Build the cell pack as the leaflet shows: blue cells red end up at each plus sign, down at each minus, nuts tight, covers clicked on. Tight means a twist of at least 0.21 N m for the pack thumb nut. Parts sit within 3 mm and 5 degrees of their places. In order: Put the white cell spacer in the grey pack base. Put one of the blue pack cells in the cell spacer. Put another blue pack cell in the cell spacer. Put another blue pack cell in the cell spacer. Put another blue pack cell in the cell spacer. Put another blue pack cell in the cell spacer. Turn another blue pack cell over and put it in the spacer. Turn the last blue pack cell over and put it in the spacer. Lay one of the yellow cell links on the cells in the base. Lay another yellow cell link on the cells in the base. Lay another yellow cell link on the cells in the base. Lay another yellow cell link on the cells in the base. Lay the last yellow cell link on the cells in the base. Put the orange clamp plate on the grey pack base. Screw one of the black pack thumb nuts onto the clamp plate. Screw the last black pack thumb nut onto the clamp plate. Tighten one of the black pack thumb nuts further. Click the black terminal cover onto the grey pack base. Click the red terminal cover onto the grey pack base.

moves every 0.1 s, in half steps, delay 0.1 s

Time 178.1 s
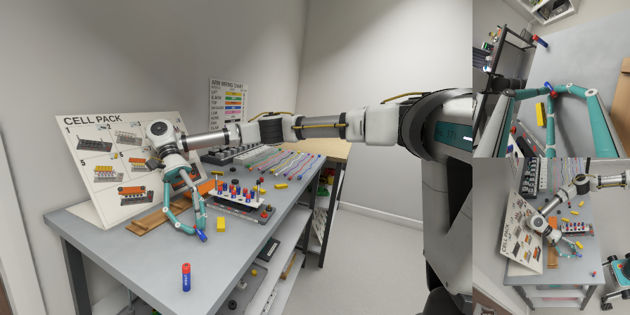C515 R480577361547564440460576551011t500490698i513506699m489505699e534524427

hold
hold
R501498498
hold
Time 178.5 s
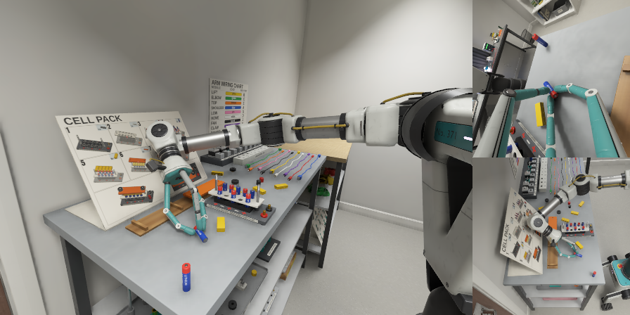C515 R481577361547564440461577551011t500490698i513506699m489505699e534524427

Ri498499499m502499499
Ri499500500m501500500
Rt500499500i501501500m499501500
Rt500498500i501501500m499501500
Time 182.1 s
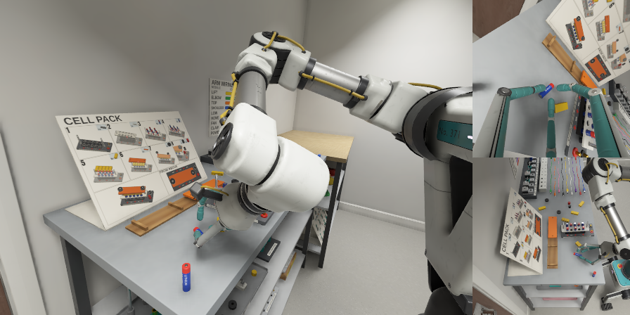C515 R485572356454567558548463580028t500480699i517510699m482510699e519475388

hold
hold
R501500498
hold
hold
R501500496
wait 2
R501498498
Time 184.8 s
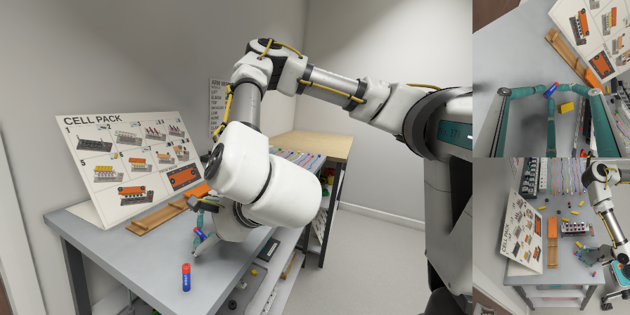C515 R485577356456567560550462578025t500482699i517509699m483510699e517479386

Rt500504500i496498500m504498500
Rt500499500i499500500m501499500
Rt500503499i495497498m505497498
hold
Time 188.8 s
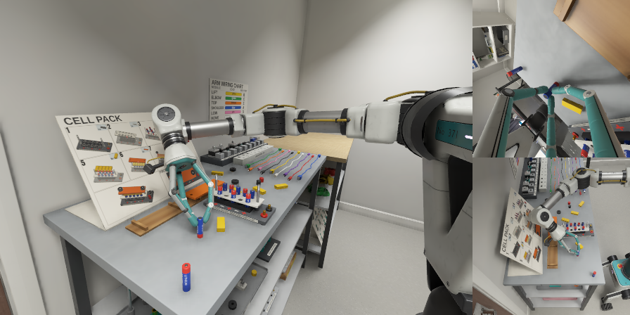C515 R481572361540574446548534581011t500486699i507504698m489506699e536517431

Rt500498500i502501500
Rt500497500i503501500m498501500
Rt500497500i503502500m497501500
Rt500497500i507504501m496502500
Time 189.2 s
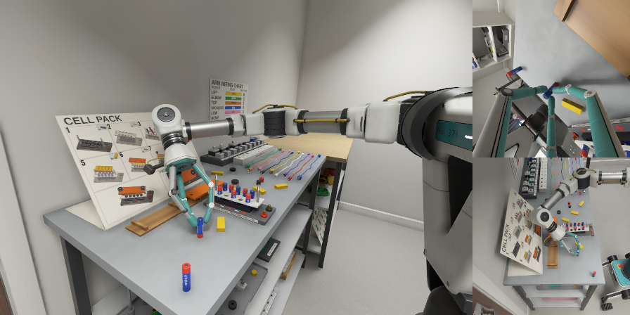C515 R481572361540574446548534581015t500484699i509505698m487508699e536517431

Ri507504501m496502500
Rt500498500i505503501
hold
Ri501501501
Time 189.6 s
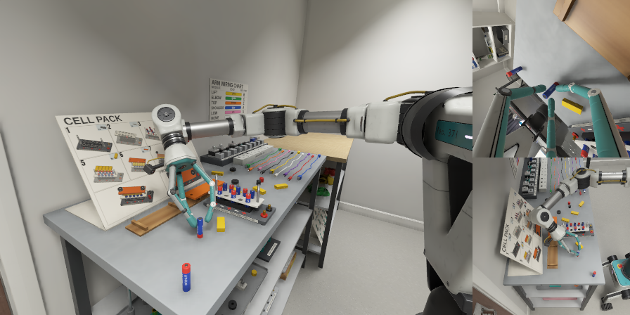C515 R481572361540574446548534581027t500480699i516509699m483510699e536517431

hold
hold
hold
R504494493512502508500
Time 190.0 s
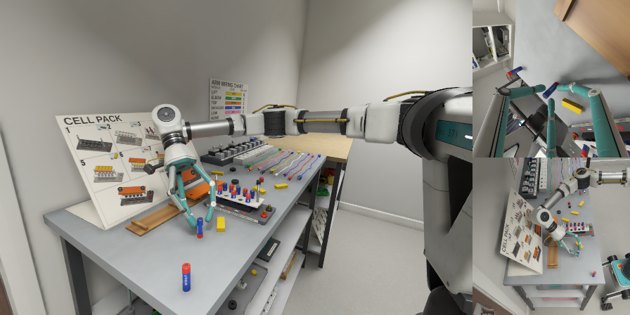C515 R481572361540574446548534581028t500480699i517510700m482510699e536517431

R508490488526504518500
R514482481547506531500
R520480477560508542500e512402516
R521478473569510547500
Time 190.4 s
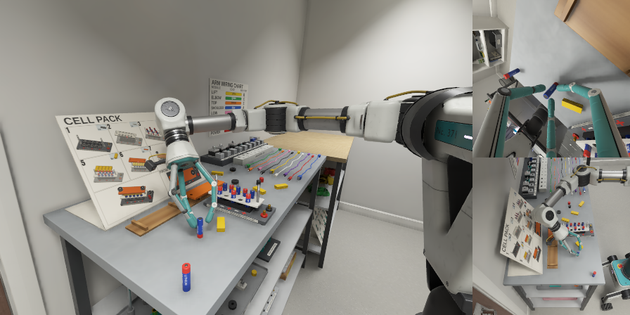C515 R481572360533583454547528584028t500480699i517510700m482510699e538512433

R520480470569510548500
R516482476558508541500
R512488481545506531500i501500500
R507492490528504519500
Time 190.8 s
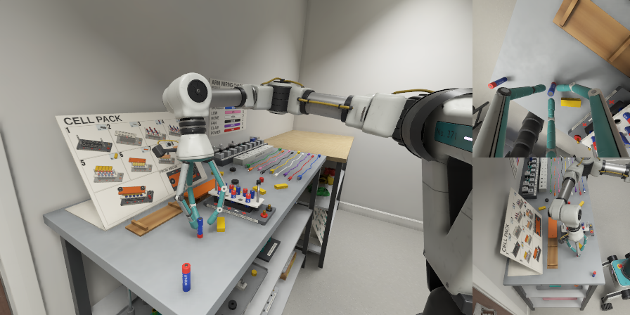C515 R483570358508599488547507588028t500480699i517510700m482510699e537495432

hold
hold
hold
hold
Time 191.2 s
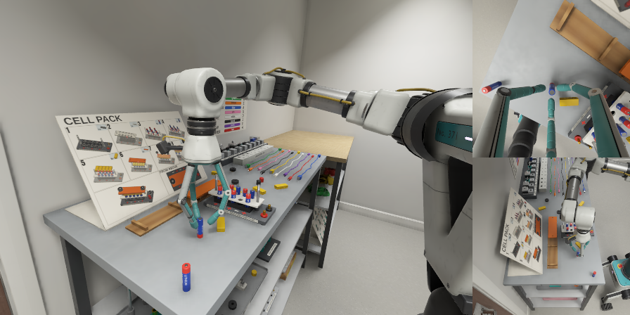C515 R483569358500600500548500588028t500480699i518510700m482510699e536489429

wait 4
R499498497
R496500499
hold
hold
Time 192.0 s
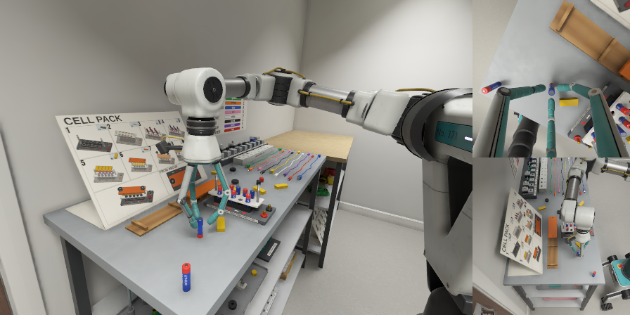C515 R483569358500600500548500588028t500480699i518510700m482510699e536489429

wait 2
Rt500504500i495498500m504498500
hold
Rt500504500i496497500m504498500
Rt500504500i496497500m504498500
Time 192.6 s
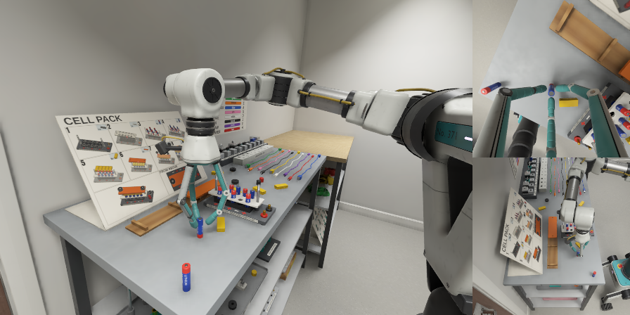C515 R482569358500600500548500588021t500483699i514509700m485509699e536489429

Rt500504500i496497500m504498500
Rt500504500i495498500m504498500
Rt500504500i495498500m504497500
Rt500502499i496498498m503498498
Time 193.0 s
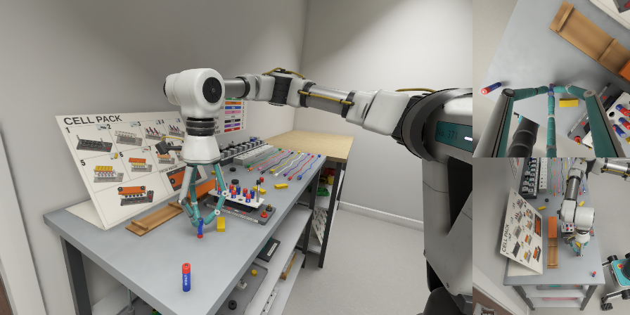C515 R482569358500600500548500588012t500487699i510506700m489507699e536489429

Rt500506497i490494495m510494495
Rt500511495i484490492m516491492
Rt500513495m517491493
Rt500512496i484491493m516491494
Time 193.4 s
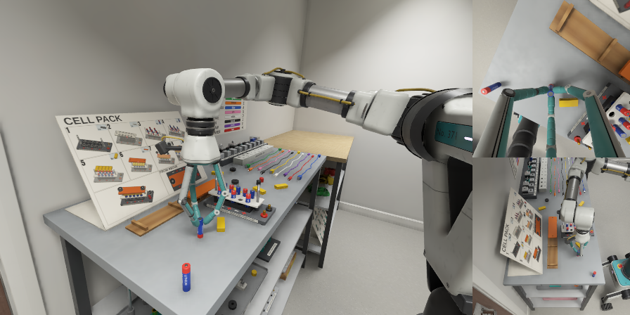C515 R482569358500600500548500588009t500488698i509505699m490506698e536489429

hold
hold
Rm516490493
hold
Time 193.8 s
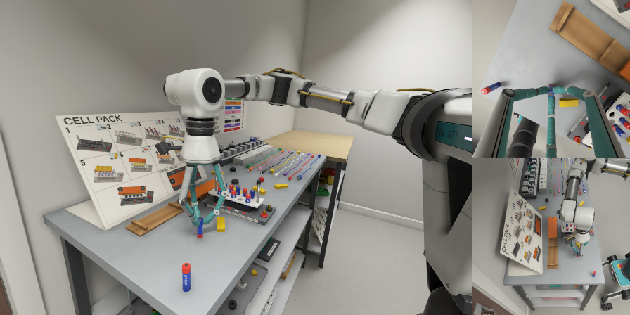C515 R482569358500600500548500588009t500489698i509505699m491506699e536489429

R501496498
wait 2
R505486506
R508478515
R517466539
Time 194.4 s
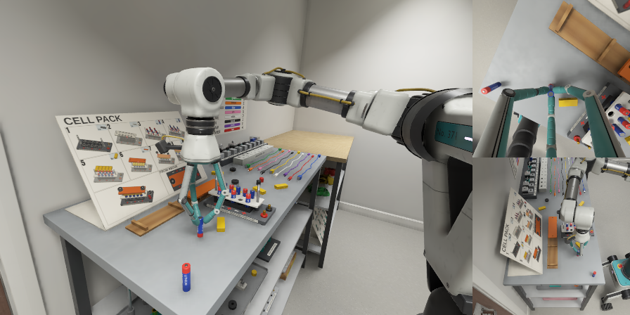C515 R483569359500600500548500588009t500489698i509505699m491506699e536489429

R527462563
R536458588
R540456607503500499500
R544456616e591492570
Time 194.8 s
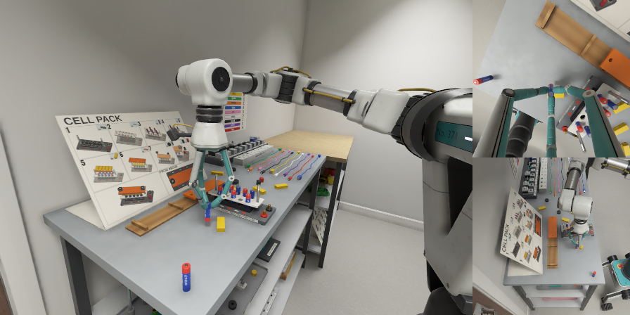C515 R487562372500600500548500588009t500489698i509505699m491506699e546487438

R545460619e593492564
R542466609e589494557
R536474593
R526488565
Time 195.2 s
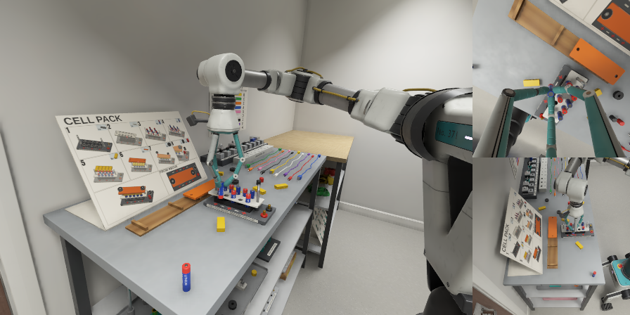C515 R494557390500600500548500588009t500489698i508505699m491506699e561486448

R515500538
R509504518
hold
hold
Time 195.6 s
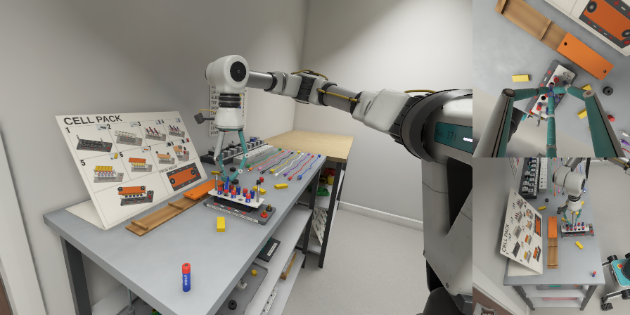C515 R496557395500600500548499588009t500489698i508505699m491506699e565487450

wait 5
R501498498
R501502498501498498500i485490493
R499504497
R499504497501500496500
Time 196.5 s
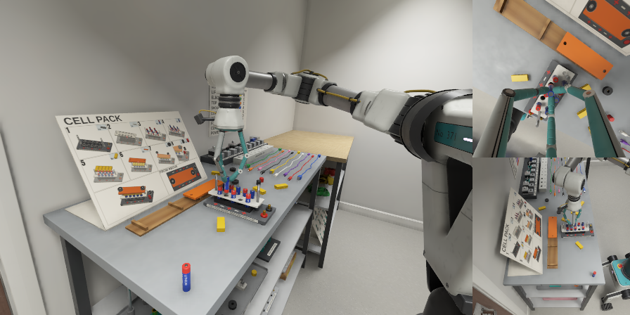C515 R496557396501600501547499588009t500489698i509505699m491506699e565487450

R499506497501500496500
R501508498
R501510498
R501512498
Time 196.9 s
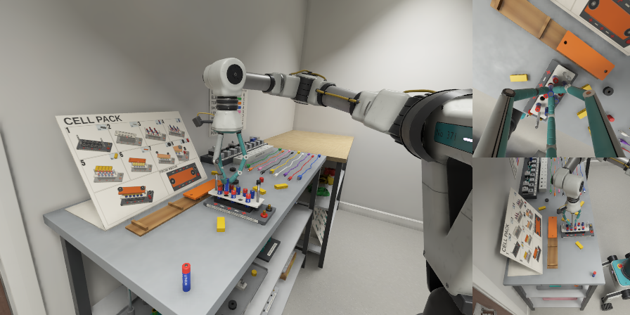C515 R496559396503600501547498588009t500489698i509505699m491506699e563488450

R501512496
R501514496
R501514496
R501514498
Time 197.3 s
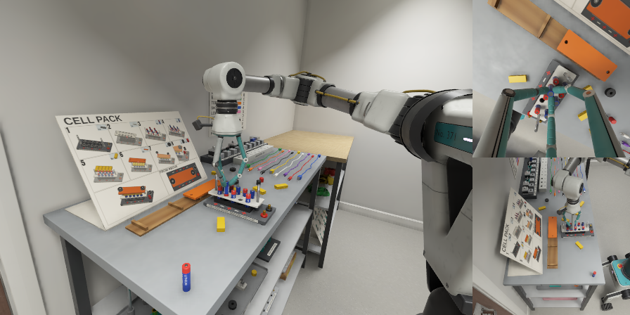C515 R496561396503600501547498588009t500489698i509505699m491506699e563488450

R501512498
R501512498
R501512496
R501512496
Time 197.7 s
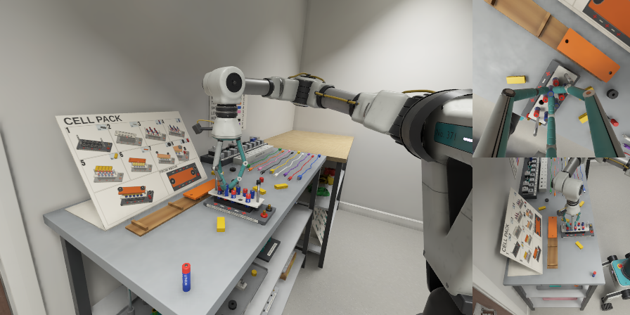C515 R496564396503600501547498588009t500489698i509505699m491506699e563490450

R501510496
hold
hold
hold
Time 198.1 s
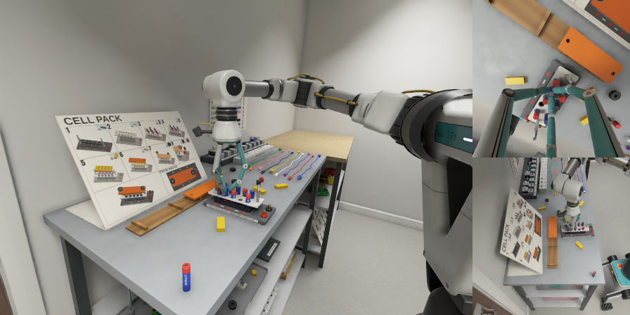C515 R496565396503600501547498588009t500489698i509505699m491506699e563491450

hold
Rt500505499i492495497m508494497
Rt500501500i500500501m500500501
Rt500499500i501501500m499501500
Rt500499499i501501499m499501499
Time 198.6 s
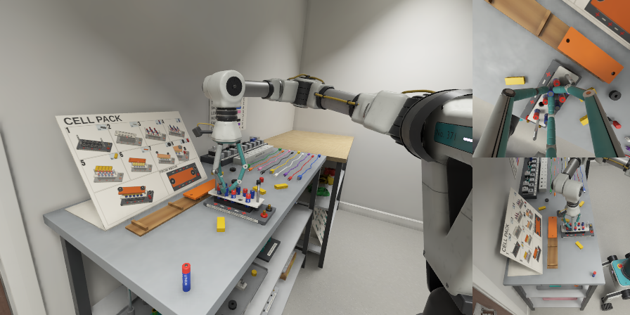C515 R496565396503600501547498588012t500487699i510506700m489507700e563491450

Rt500498499i501500499
Rt500499500m499500500
Ri501500500
Rt500501500
